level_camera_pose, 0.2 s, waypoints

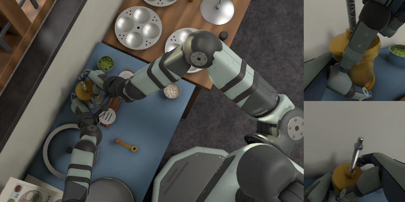R -201 1171 319, -52 82 -24, -43 -1 90, 69, tips 11 -3 105, 20 78 105, 6 79 105, -9 34 50. L -205 1255 317, 31 74 60, 89 -1 -45, 64, tips 12 0 105, 19 -76 106, 6 -77 105, -9 -36 46. Base. Camera 1272, 1 97 23, 100 -1 0
R450793330448582476457499590069t500500500i500500500m500500500r500500500 L449814329531574560589499455064t500500500i500500500m500500500r500500500 B500500500

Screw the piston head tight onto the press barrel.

R450793330450582473452499588069t500499500i500500501m500501500 L449814329531574560589499455048t504460494i497519499m501520497
